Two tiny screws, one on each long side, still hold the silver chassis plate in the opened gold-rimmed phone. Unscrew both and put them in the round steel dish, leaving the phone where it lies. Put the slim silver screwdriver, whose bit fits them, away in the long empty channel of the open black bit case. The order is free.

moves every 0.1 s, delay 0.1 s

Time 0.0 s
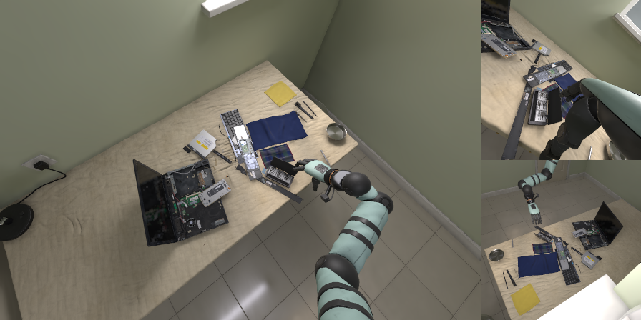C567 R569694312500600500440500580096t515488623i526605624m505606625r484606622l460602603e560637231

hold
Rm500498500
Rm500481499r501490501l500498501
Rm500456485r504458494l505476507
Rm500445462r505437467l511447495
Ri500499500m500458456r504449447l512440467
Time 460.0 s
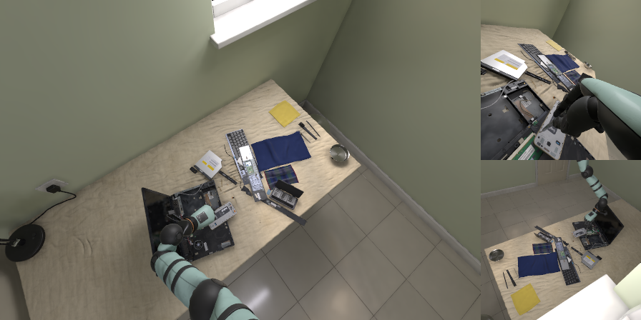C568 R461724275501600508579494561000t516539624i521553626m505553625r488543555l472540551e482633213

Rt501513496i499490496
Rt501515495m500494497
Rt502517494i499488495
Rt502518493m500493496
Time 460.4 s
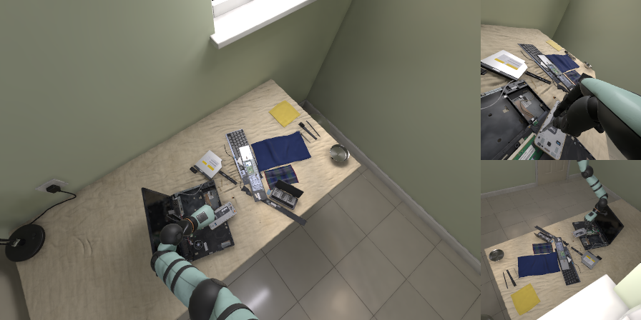C568 R461724275501600508579494561000t515539624i521553626m505553625r488543555l472540551e481633213

hold
hold
hold
R500500500
R500499500
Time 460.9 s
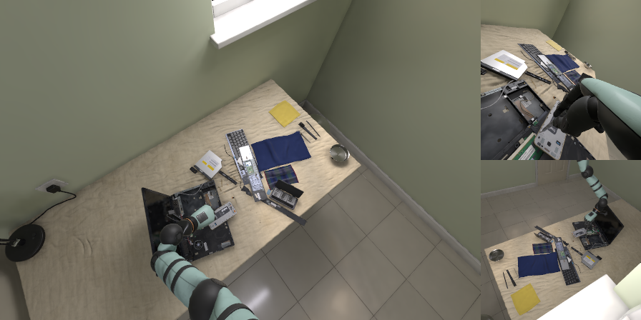C568 R461724275501600508579494561000t515539624i521553626m505553625r488543555l472540551e481633213

Rt502514495i499490496m500494497
R501499500t501511496i499491496m500495498
hold
R500500501
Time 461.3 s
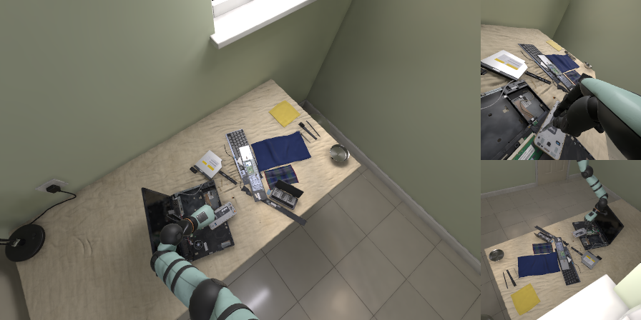C568 R461723275501600508579494561000t515539624i521553626m505553625r488543555l472540551e482633213

R500501501
R500501500
hold
R500501500
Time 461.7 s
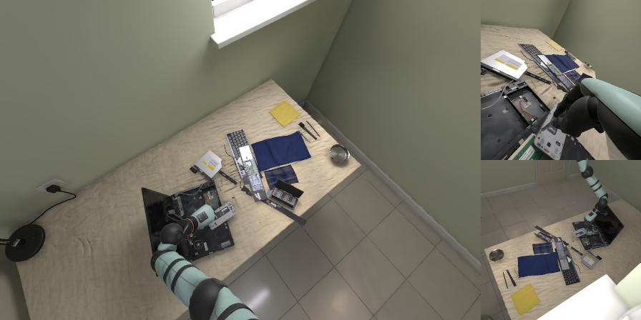C568 R461724276501600508579494561000t515539624i521553625m505553625r488543555l472540551e482633213

R500502500
hold
Rt502514495m500495497
Rt502516494i499490496m500494497
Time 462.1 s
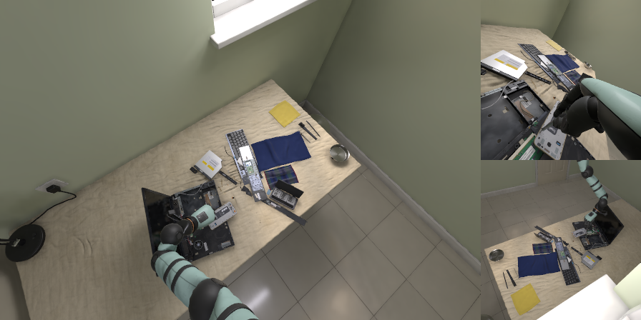C568 R461724276501600508579494561000t515539624i521553625m505553625r488543555l472540551e481633214

Rt503518493i499489495m500493496
hold
hold
R500500500
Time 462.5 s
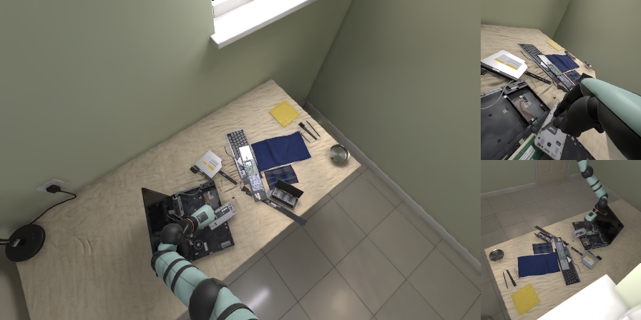C568 R461724276501600508579494561000t515539624i521553625m505553625r488543555l472540551e481633214

hold
R500499500t502514495i499490496m500494497
R500498499t502511496i499491497m500496498
hold
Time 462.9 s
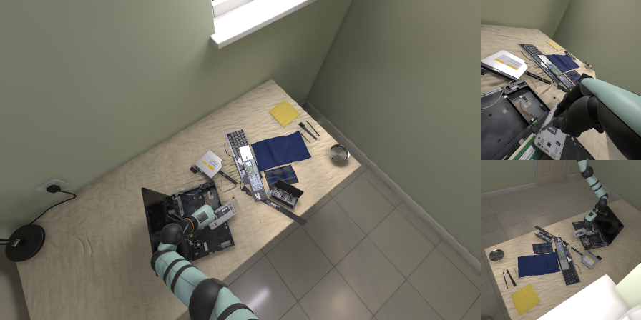C568 R461724276501600508579494561000t515539624i521553625m505553625r488543555l472540551e481633213

hold
hold
R500500500
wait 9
R500501500
hold
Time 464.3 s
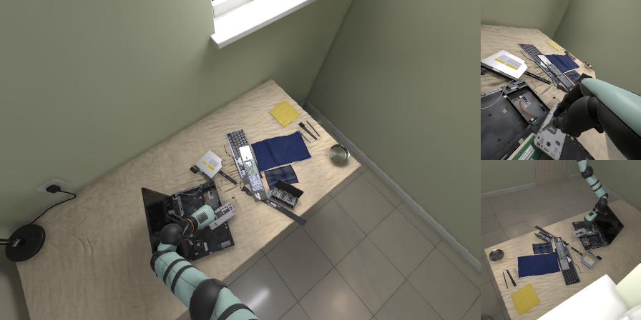C568 R461723275501600508579494561000t516539624i521553626m505553625r488543555l472540551e482633213

R500501500
hold
R500501500
hold
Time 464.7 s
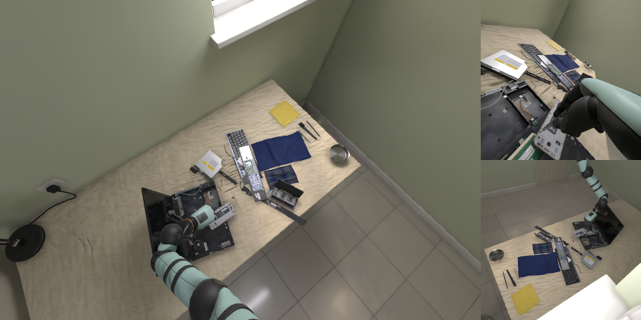C568 R461724275501600508579494561000t516539624i521553626m505553625r488543555l472540551e481633213

R500501500
Rt501514495i499490496m500495498
Rt501516494i499489495m500494497
Rt502517493i499488495m500493497
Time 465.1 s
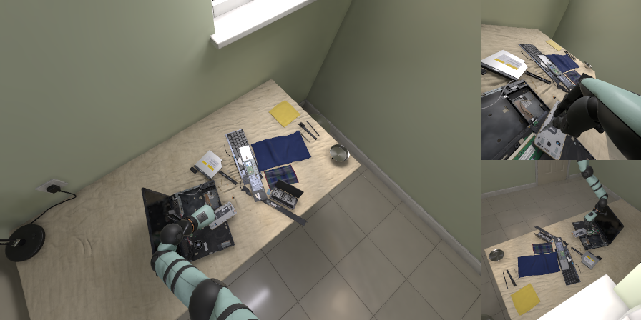C568 R461724275501600508579494561000t516539624i521553626m505553625r488543555l472540551e481633213

hold
hold
hold
R499502500500499500500
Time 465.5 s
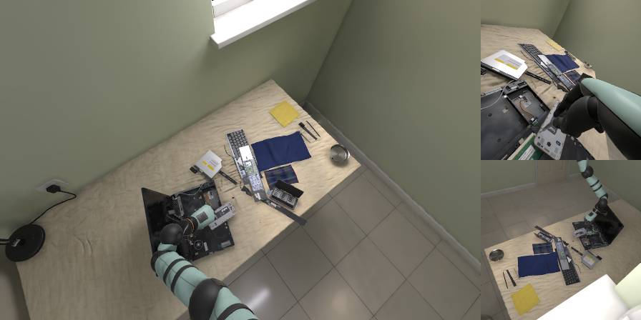C568 R461724275501600508579494561000t515539624i521553625m505553625r488543555l472540551e481633213

R498502500500495499500
R498502499500490498500
R498502499501484497500
R497502499501479496500
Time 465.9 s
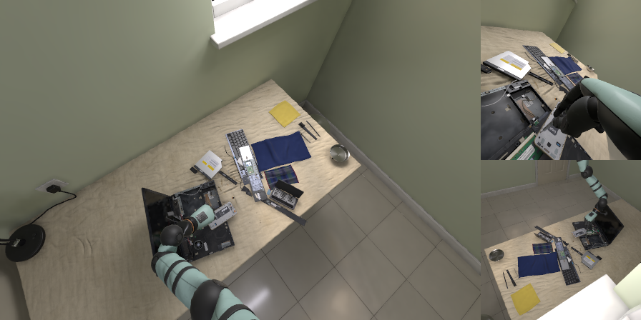C568 R460724276502600508574493567000t515539624i521553625m505553625r488543555l472540551e483634212

R497502498501478496500
R498502498501478497500
R499502498501481498500
R500502498501486499500
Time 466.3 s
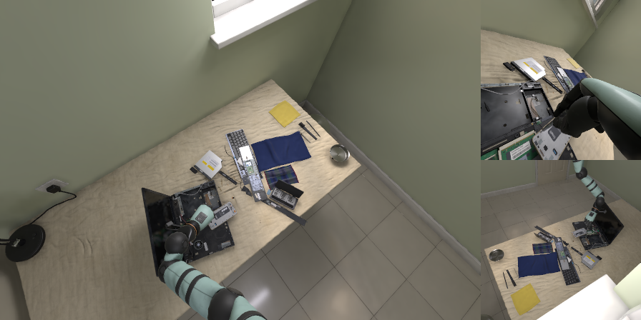C568 R459724275505599511549488586000t515539624i521553626m505553625r488543555l472540551e493640207

hold
R501501499500498500500
hold
hold
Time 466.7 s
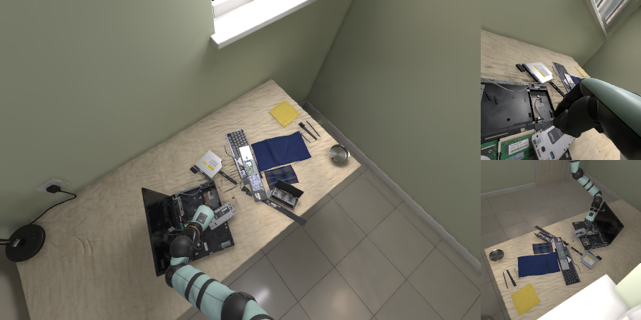C568 R459724275505599512538487592000t515540624i521553626m505553625r488543555l472540551e499642204

Rt502514495i499489496m500494497
R500502500t502516494i499488495m500493496
hold
hold
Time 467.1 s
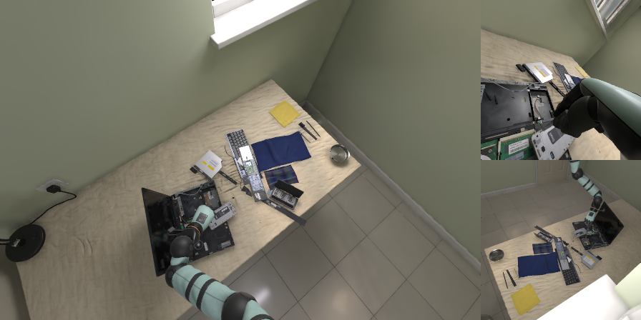C568 R459724275504599512538487592000t515539624i521553626m505553625r488543555l472540551e499642204

Rt502517494
R501501499500498500500
R501502499500493500500
R501502499500487500500
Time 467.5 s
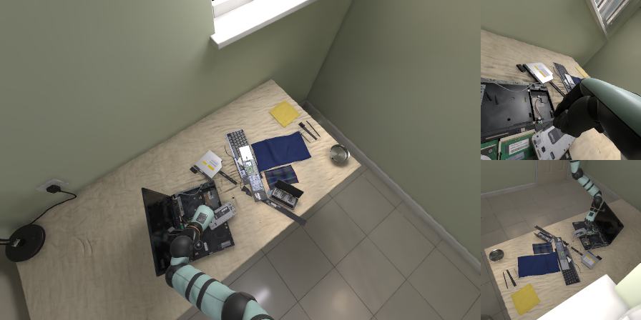C568 R459724275504599512537487592000t515539624i521553625m505553625r488543555l472540551e500643204

R502502499500479500500
R503502498500474500500
R504501498500472500500
R502502499500471501500
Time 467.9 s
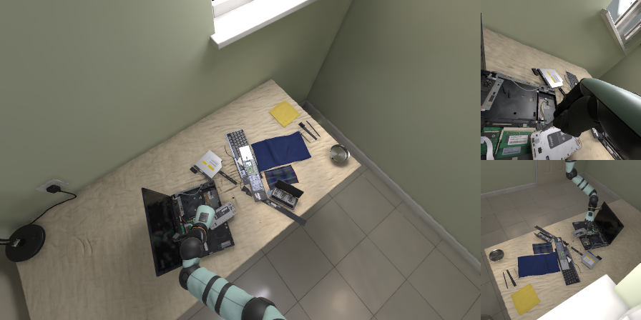C568 R459724275501599513509487599000t515539624i521553625m505553625r488543555l472540551e514646200

R503502500500471501500
R503501499500471501500
R502500498501471501500
R502500499500471501500
